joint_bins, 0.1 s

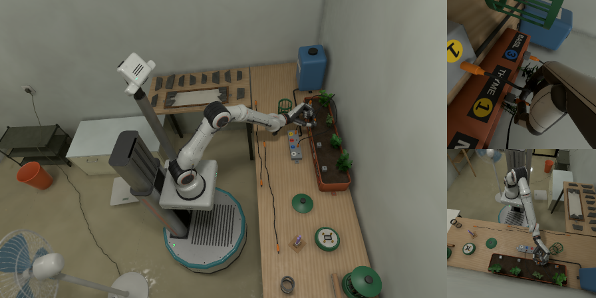R joints -37 39 98 23 -39 -76, 764 429 137, 93 -15 -33, 17 99 3, 0, tips 23 54 155, 26 79 157, 10 64 89, -15 61 79, -31 59 72. Torso joints 478. Base. Camera 503 -638 1402, -18 55 -81, 98 10 -14

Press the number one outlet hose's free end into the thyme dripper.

128 129 128 128 128 128 0 128 128 128 128 128 128 128 128 128 128 128 128 128 128 128 128 128 128 128
